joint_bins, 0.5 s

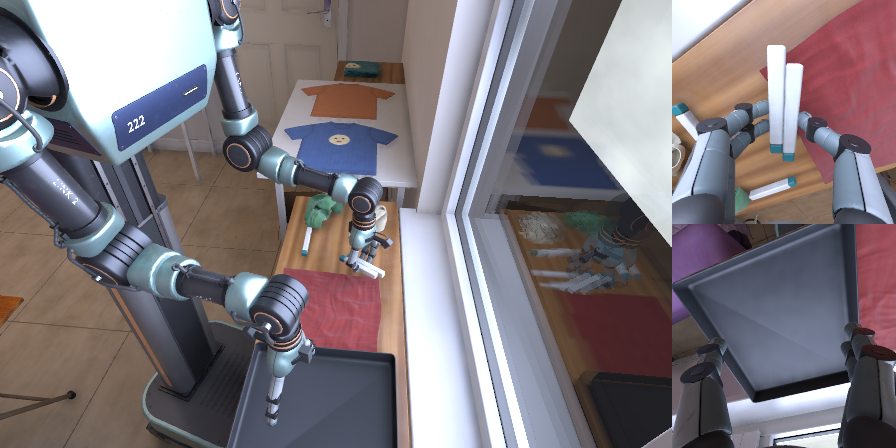R joints -1 -11 99 -11 -98 -92, 411 -180 142, 0 0 -100, 0 100 0, 126, tips 0 -75 146, 12 74 147, -12 74 147. L joints 2 -1 81 -1 -83 74, 426 228 62, 0 0 -100, -28 -96 0, 28, tips 0 22 145, 12 -23 147, -12 -22 147. Torso joints 851. Base. Camera 609 -479 846, -26 71 -66, 94 35 1

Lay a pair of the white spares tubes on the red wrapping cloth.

128 128 128 128 128 128 255 128 128 128 128 128 128 128 128 128 125 110 131 110 128 65 26 128 128 128 128 128 128 128 128 128 128 128 128 128
